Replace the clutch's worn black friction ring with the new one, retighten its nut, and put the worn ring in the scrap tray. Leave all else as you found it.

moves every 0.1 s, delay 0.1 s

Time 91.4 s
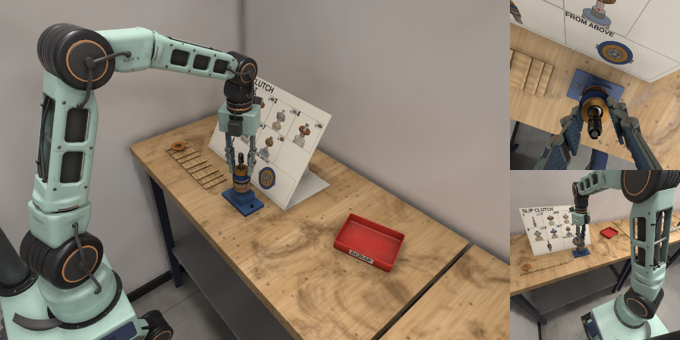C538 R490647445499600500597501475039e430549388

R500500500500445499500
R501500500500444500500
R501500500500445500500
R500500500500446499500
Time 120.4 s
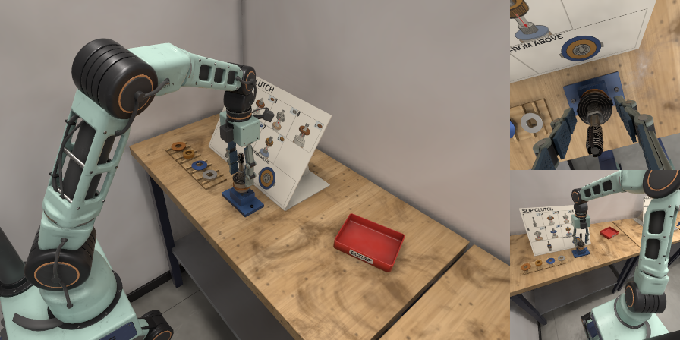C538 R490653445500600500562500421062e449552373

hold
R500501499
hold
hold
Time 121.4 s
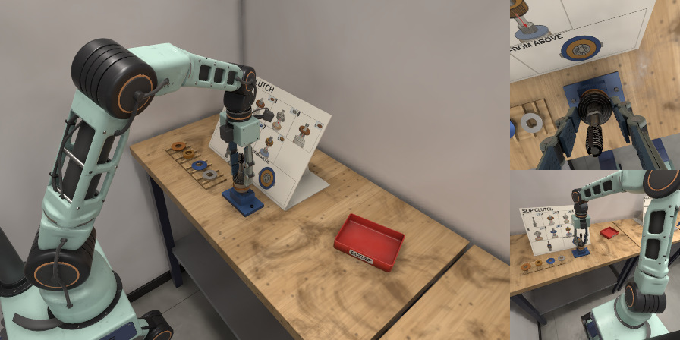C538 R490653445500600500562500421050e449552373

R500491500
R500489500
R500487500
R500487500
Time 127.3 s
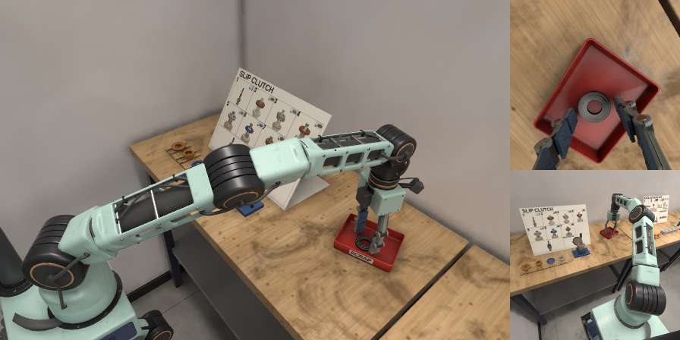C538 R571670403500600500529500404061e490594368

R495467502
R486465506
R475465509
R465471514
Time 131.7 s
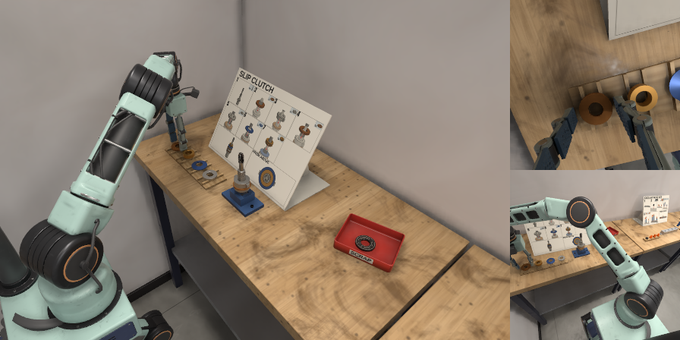C538 R431669512500600500562500421061e441582426

R500502500
hold
hold
R500500499500500500496
R499499498500500500481
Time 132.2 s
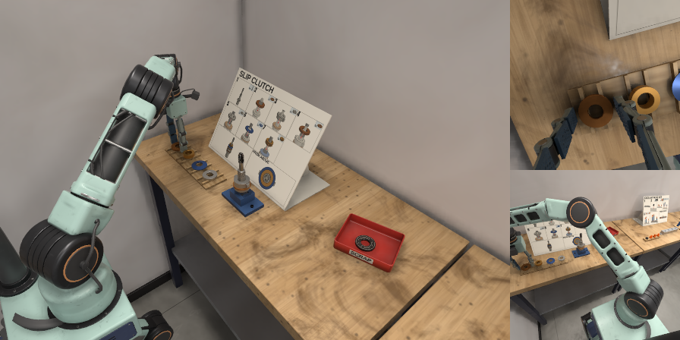C538 R431671512500600500562500421061e441583426

hold
hold
hold
hold
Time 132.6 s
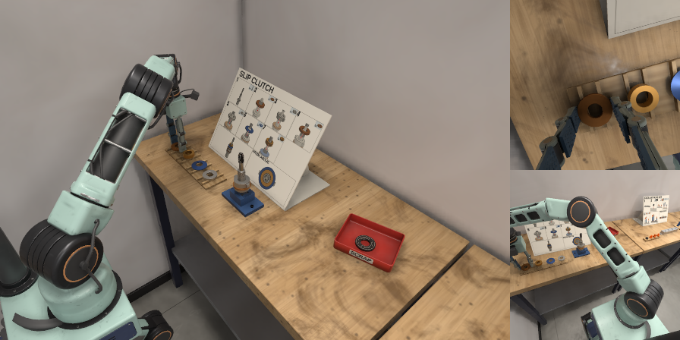C538 R431671511500600500562500421051e441582426

hold
R500495500
R500489499
R501482499
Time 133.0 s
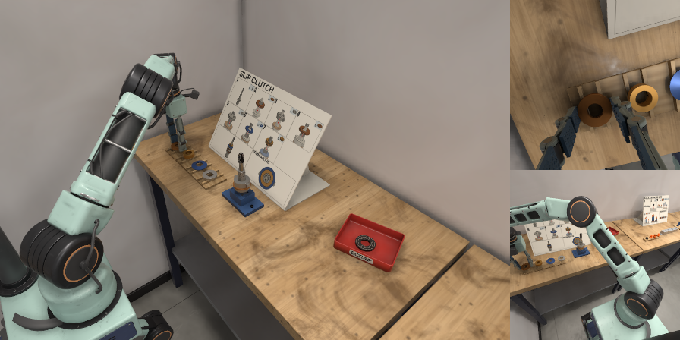C538 R431669511500600500562500421051e441582426

R501478500
R502472499
R503467497
R511467488
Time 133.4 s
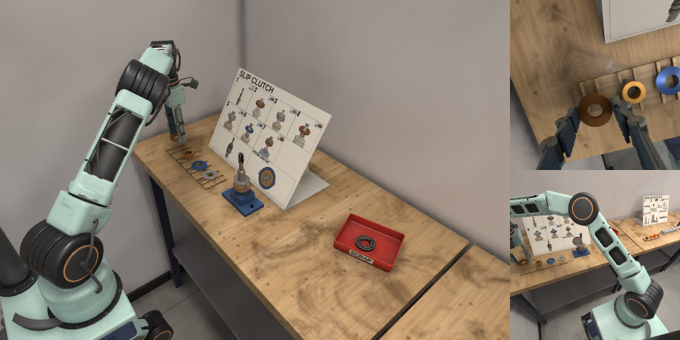C538 R432658511500600500562500421051e440579424

R520472478
R527475470
R528479467
R530481466
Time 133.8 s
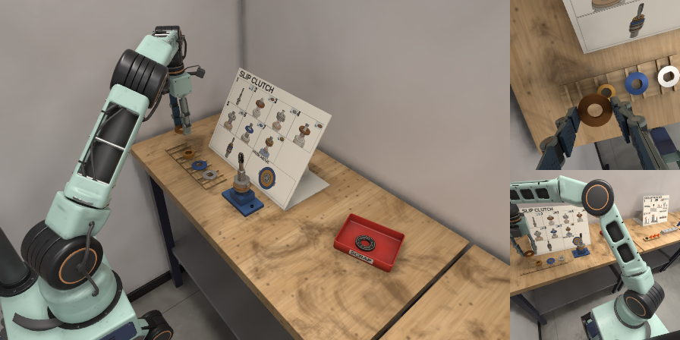C538 R439647503500600501562501421051e443570415

R531480466
R530480466e508484469
R530481466e507485470
R530481466
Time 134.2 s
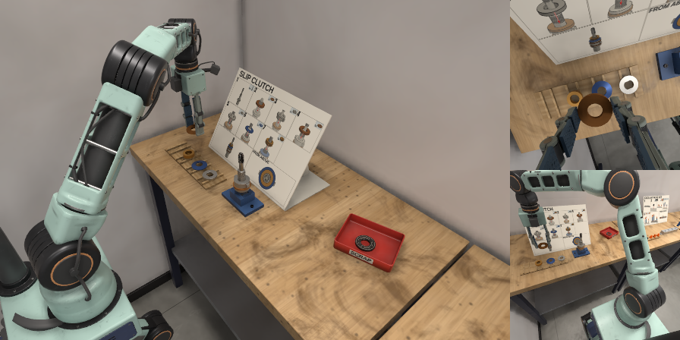C538 R454638486500600501562501422051e447561400

R529481467
R530481466
R532480465
R532480465
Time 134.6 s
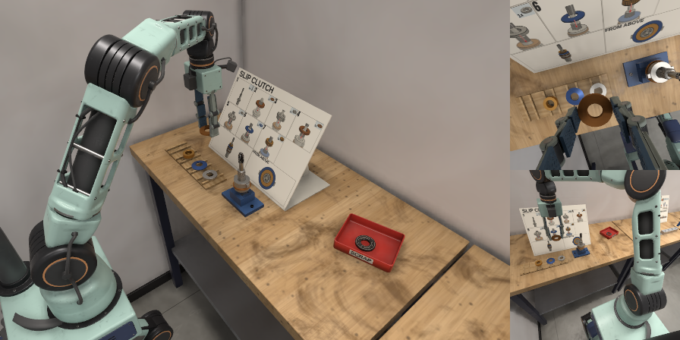C538 R467630471500600501562501422051e447555387

R532481465
R528485468
R527488470
R524493473
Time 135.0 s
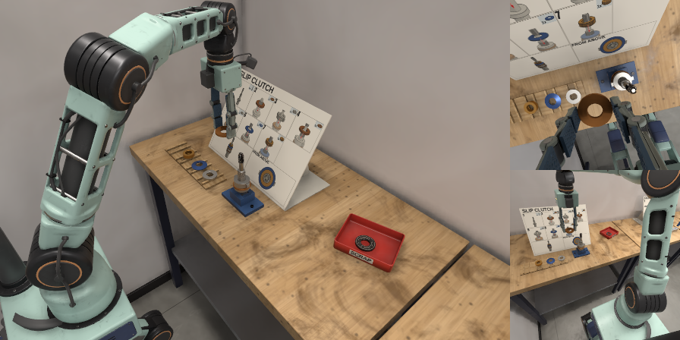C538 R480622457499600501562501422051e445551377

R521499476
R517506479
R513511484
R508514490
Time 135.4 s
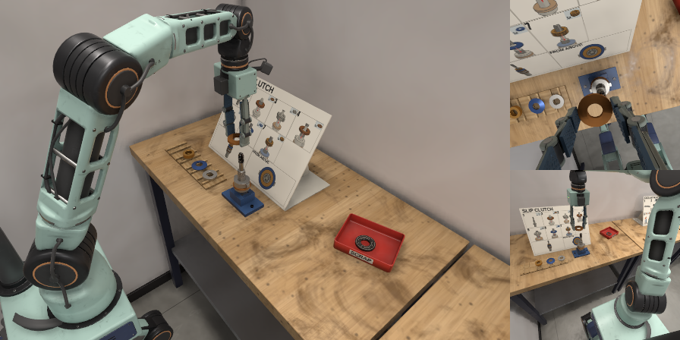C538 R488622448499600500562501421051e444550371

R503515495
R500513498
R500509499
R500504500
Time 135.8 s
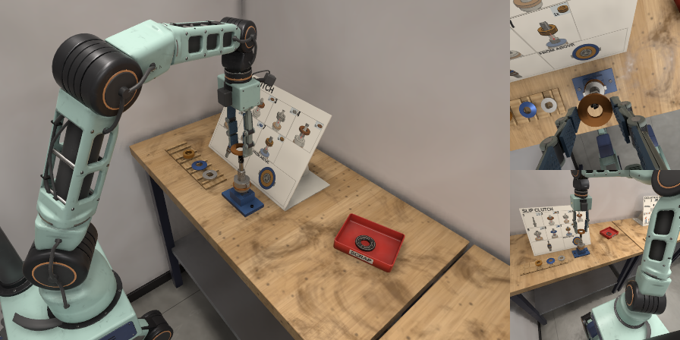C538 R490628445499600500562500421051e445550370

hold
hold
hold
R500504500
R500509501
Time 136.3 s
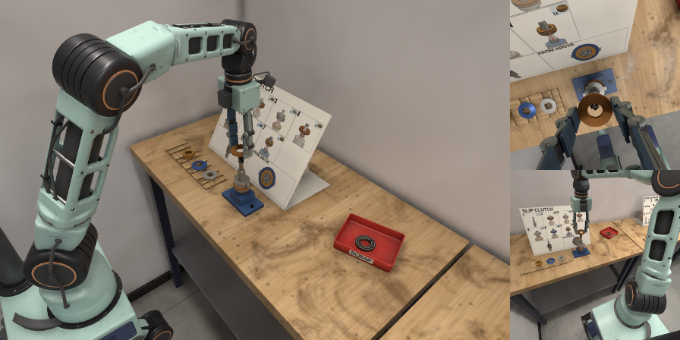C538 R490629445500600500562500421051e445550370

R501515501
R501518500
R500519500
R500518500
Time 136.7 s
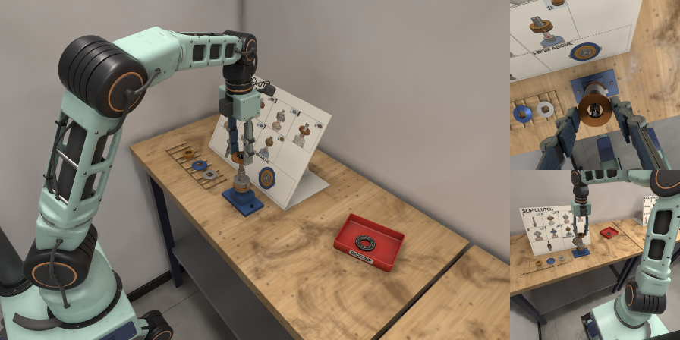C538 R490636445499600500562500421051e446550370

R501516500
R501513500
R499509500
R499506500
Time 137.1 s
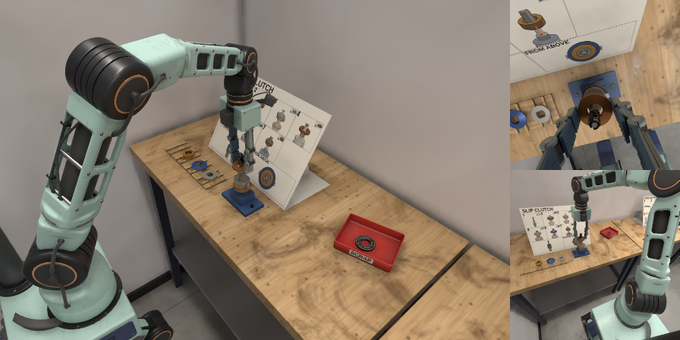C538 R490643445499600500562500421051e448551371

R500503500
hold
R500500500
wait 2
R500501500
R500503500
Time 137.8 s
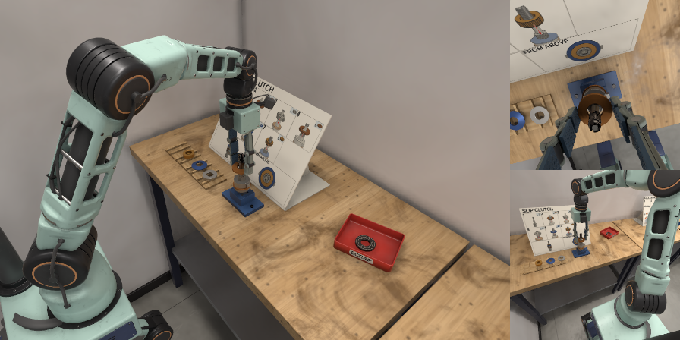C538 R490644445500600500562500421051e448551371

R500504500
R500504501
R500505501
R500506500
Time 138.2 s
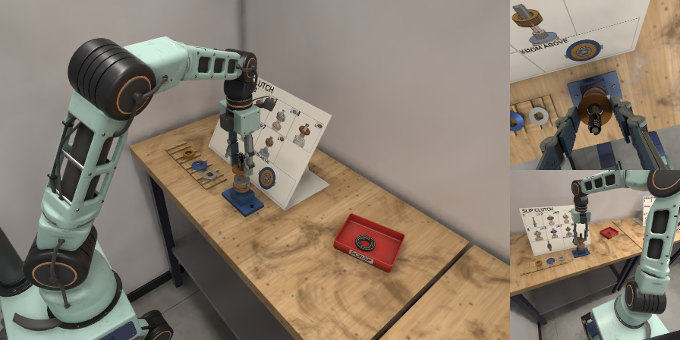C538 R490645445500600500562500421051e449552371

hold
hold
hold
R500504500
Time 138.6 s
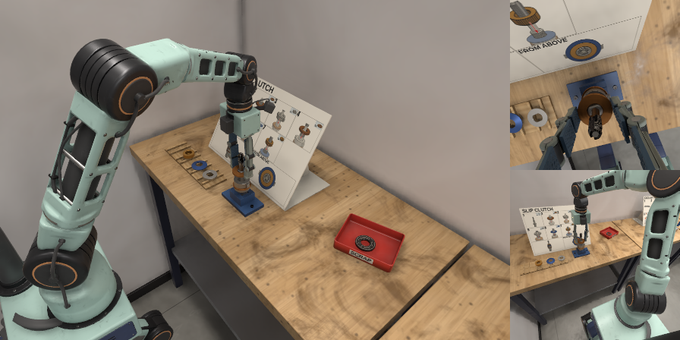C538 R490647445500600500562500421051e449552371

R500509500
R500511500
R500510500
R499508500
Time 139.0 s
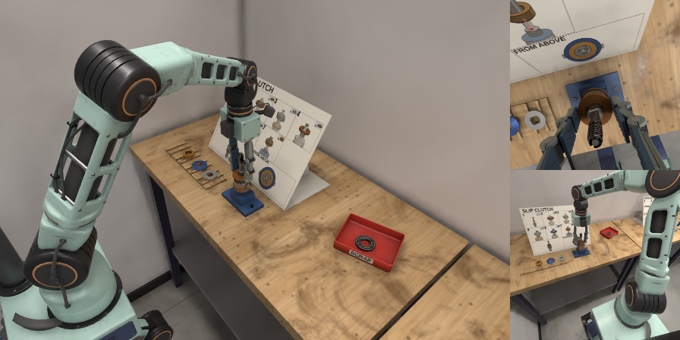C538 R490650445500600500562500421051e450553372

R500507500
R500505500
R500504500
hold
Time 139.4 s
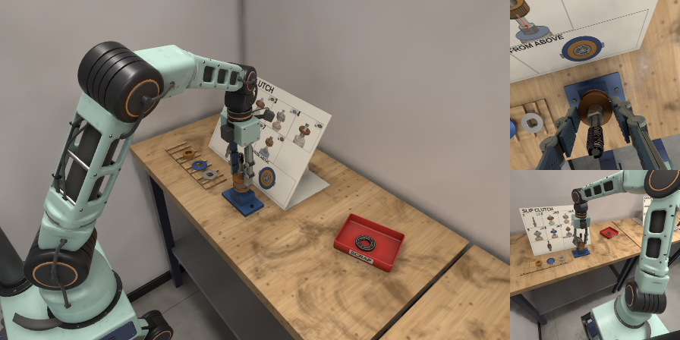C538 R490653445500600500562500421051e451553372

hold
R500501500500500500515
R500501500500500500510
R500500500
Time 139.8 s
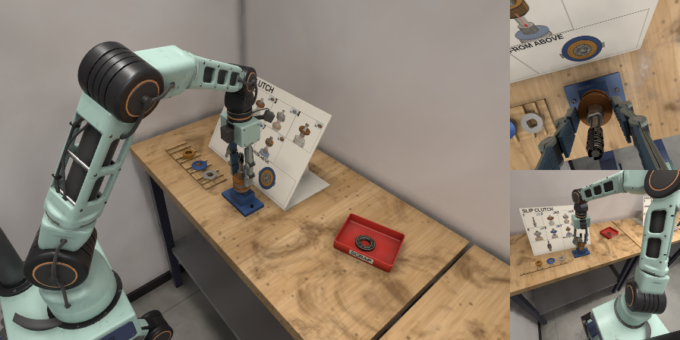C538 R490653445500600500562501421058e451553372

hold
hold
hold
R500494500
R500488500
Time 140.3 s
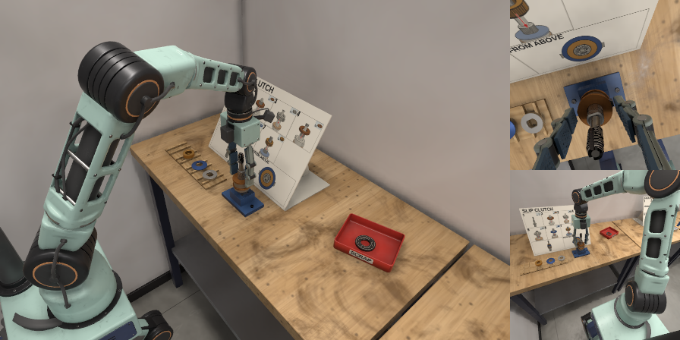C538 R490653445500600500562500421061e451553372

R500480501
R499475501
R499469500
R500464499
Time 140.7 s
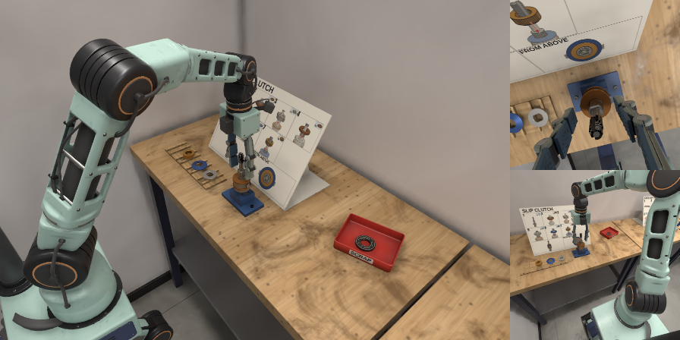C538 R490645445500600500562501421061e449552371

R499458500
R497458502500500500496
R487471513
R476489525499500500496
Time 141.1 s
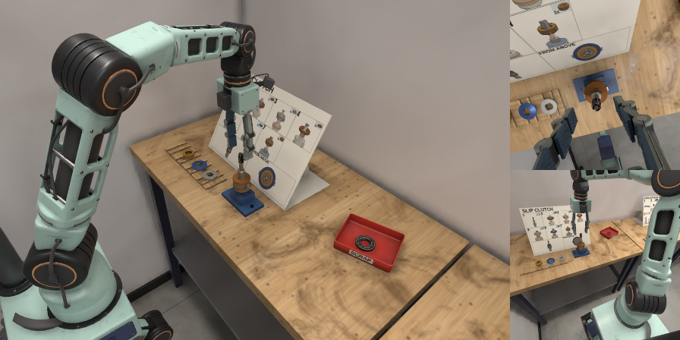C538 R489628445500600501562501421058e444549370

R469506532
R466516533
R467521533
R469523532
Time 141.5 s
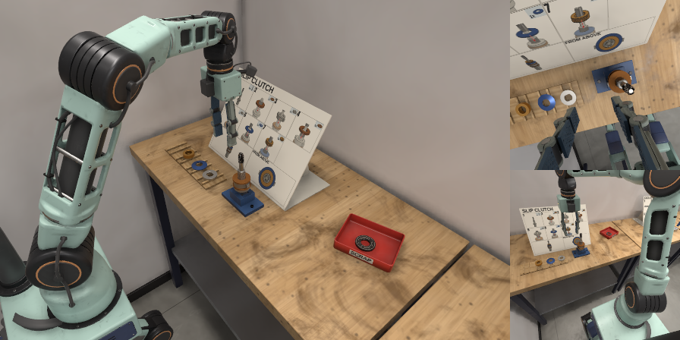C538 R477628458500600499562499421054e444551377

R472529528
R477535523
R486540513
R495542505
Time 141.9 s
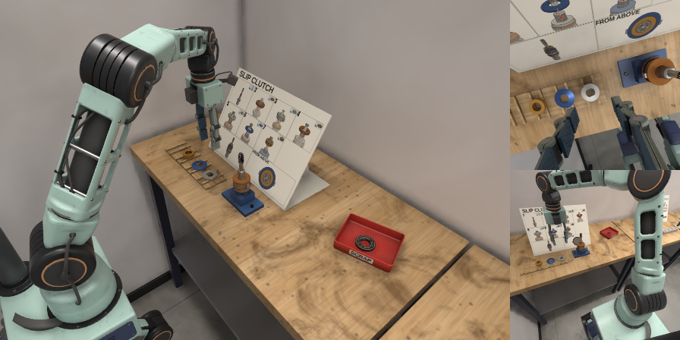C538 R465641470500600499562499421054e447555386

R500539500
R500536499
R500531499
R500527500
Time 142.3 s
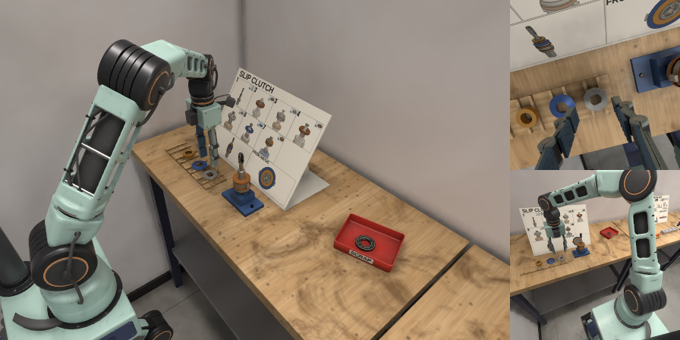C538 R463658471500600499562500421054e451558390

R501521500
R500517500
R500512500
R500509500
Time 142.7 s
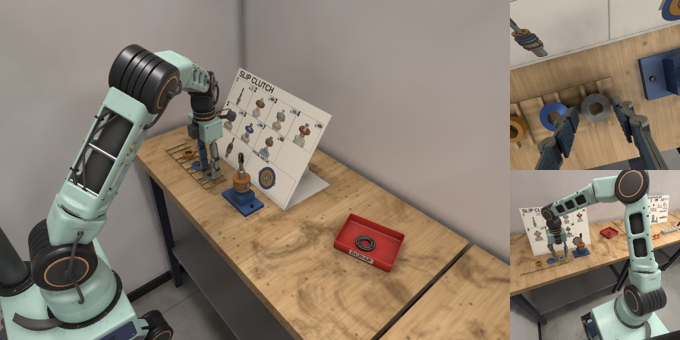C538 R463668471500600500562500421054e454561392

R500505500
hold
hold
R499500498500500500496
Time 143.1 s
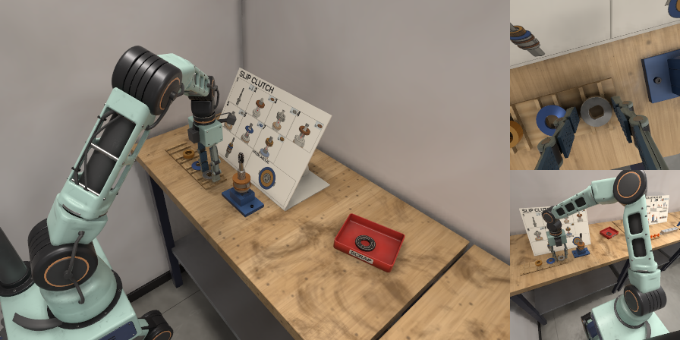C538 R463671471500600500562500421054e454562393

R499500497500500500481
R499500498
hold
hold
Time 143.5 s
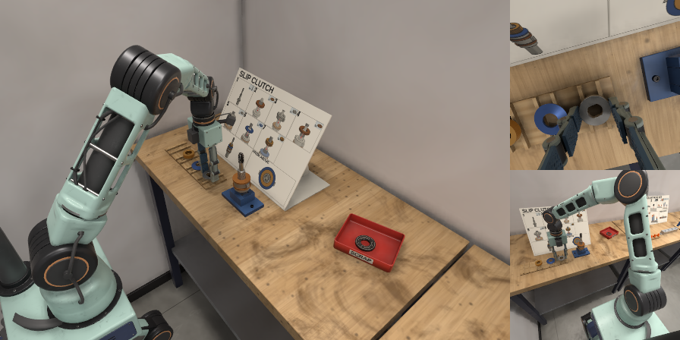C538 R463671470500600500562500421045e454561392

hold
hold
R500494500
R500487499
R501480500
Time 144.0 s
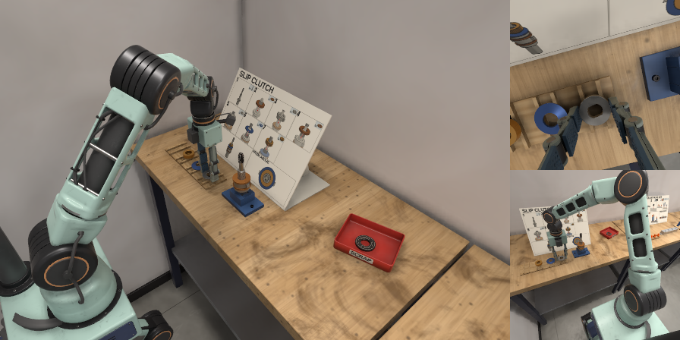C538 R463670470500600500562500421045e454561392

R500475501
R500470501
R500463500
R500458500500501500500
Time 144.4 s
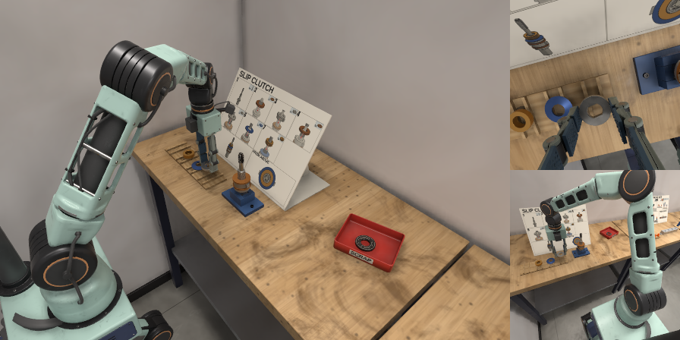C538 R463659470500600500562500421045e451558389

R502453499500503500500
R509454492500504500500
R516459484500504500500
R525464477499504501500
